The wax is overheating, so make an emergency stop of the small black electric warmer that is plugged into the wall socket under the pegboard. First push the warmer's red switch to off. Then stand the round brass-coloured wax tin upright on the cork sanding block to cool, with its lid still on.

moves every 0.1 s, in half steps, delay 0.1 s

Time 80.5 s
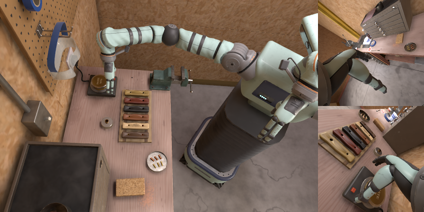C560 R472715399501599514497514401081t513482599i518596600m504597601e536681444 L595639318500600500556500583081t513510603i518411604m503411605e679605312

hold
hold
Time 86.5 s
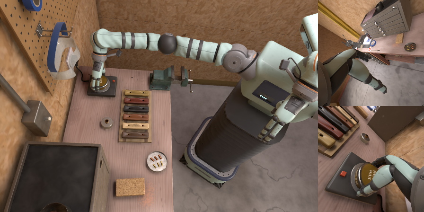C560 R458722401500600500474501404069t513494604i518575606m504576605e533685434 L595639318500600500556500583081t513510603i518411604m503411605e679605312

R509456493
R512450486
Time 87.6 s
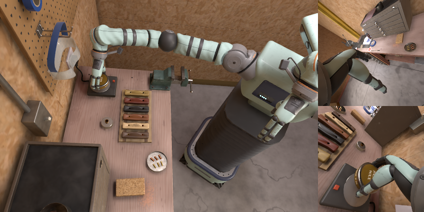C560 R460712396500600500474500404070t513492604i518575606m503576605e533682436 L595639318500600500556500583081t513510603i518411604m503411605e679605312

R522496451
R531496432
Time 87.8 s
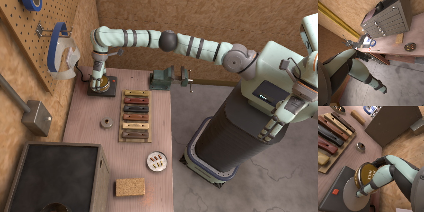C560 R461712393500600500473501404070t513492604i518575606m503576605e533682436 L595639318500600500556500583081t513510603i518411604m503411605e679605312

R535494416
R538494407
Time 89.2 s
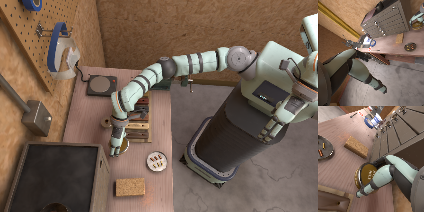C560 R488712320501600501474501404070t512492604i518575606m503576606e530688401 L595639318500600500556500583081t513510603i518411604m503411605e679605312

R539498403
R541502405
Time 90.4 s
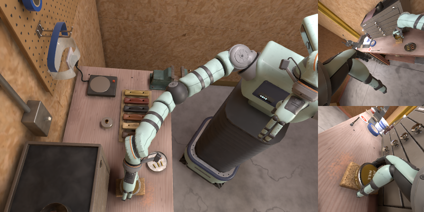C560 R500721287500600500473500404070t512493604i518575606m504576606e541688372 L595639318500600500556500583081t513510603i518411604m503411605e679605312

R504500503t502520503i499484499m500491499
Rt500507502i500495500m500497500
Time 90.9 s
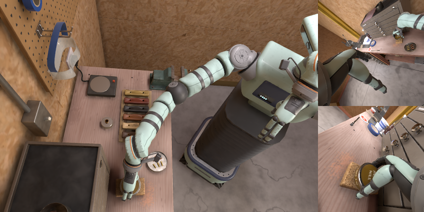C560 R500721287500600500473500404075t511489603i518576605m504577606e541688372 L595639318500600500556500583081t513510603i518411604m503411605e679605312

Rt500500499m500502500
Ri500501500
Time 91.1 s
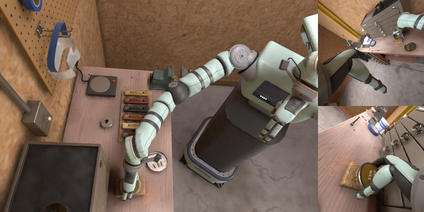C560 R500722287500600500473500404075t512490603i518577605m504578606e541688372 L595639318500600500556500583081t513510603i518411604m503411605e679605312

hold
Rt500499499i500502500m500502500
R504486501t500493497i500511499m500511500
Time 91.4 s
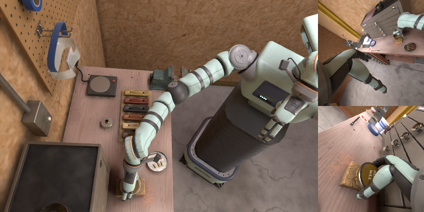C560 R500722287500600500473500404076t512489602i518578605m504579606e541689372 L595639318500600500556500583081t513510603i518411604m503411605e679605312

R504474501t501494497i500514497m500513498
R504458503t501496499
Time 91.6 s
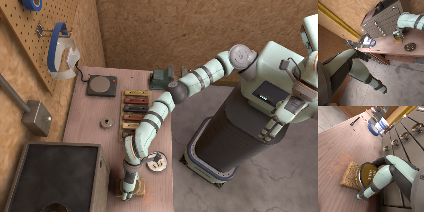C560 R500721287500600500473500404081t512488601i518581606m504582606e541688372 L595639318500600500556500583081t513510603i518411604m503411605e679605312

R505446505t501500501
R507438519t501502502
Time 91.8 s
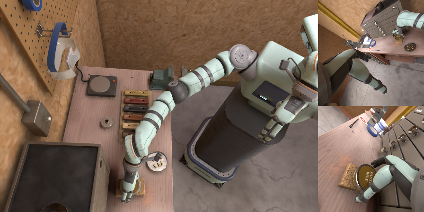C560 R500717287500600500473500404081t512484600i518590603m504591605e540686372 L595639318500600500556500583081t513510603i518411604m503411605e679605312

R513434534t500503502
R517444547t500502501
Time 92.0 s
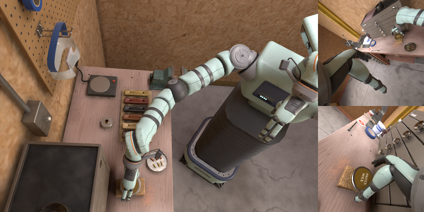C560 R500711288500600500473500404081t513484601i518592603m504592604e539684373 L595639318500600500556500583081t513510603i518411604m503411605e679605312

R518458553
R513470545
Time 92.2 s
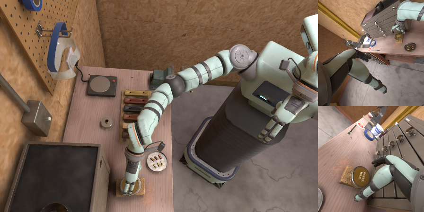C560 R502705293500600500473500404081t513486602i518592602m504592604e536684379 L595639318500600500556500583081t513510603i518411604m503411605e679605312

R509480532
R508488515
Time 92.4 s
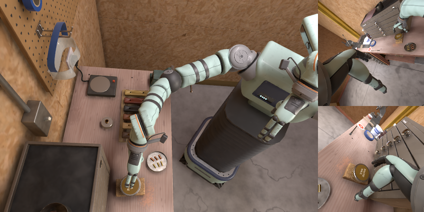C560 R503702298499600499473499404081t513486602i518592602m504592604e534684384 L595639318500600500556500583081t513510603i518411604m503411605e679605312

hold
R504496501
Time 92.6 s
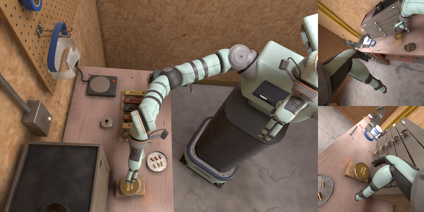C560 R503701300500600500473500404081t513486602i518592602m504592604e533684386 L595639318500600500556500583081t513510603i518411604m503411605e679605312

hold
hold
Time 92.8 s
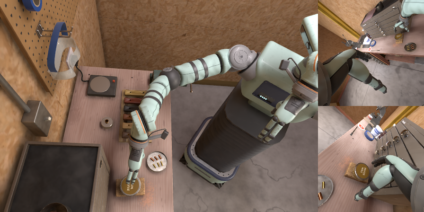C560 R503701300500600500473500404081t513486602i518592602m504592604e533684386 L595639318500600500556500583081t513510603i518411604m503411605e679605312

hold
hold
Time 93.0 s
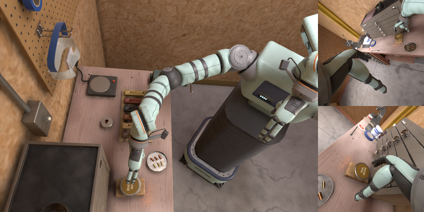C560 R503701300500600500473500404081t513486602i518592602m504592604e533684386 L595639318500600500556500583081t513510603i518411604m503411605e679605312

hold
hold
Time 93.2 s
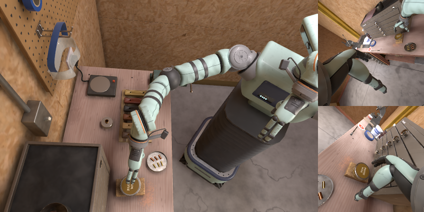C560 R503701300500600500473500404081t513486602i518592602m504592604e533684386 L595639318500600500556500583081t513510603i518411604m503411605e679605312

hold
hold
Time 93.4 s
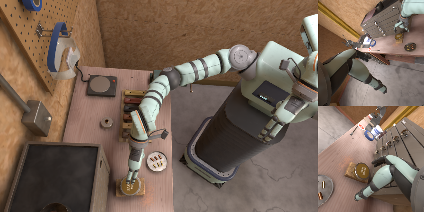C560 R503701300500600500473500404081t513486602i518592602m504592604e533684386 L595639318500600500556500583081t513510603i518411604m503411605e679605312

hold
hold
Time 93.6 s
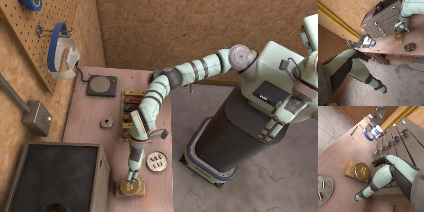C560 R503701300500600500473500404081t513486602i518592602m504592604e533684386 L595639318500600500556500583081t513510603i518411604m503411605e679605312

done
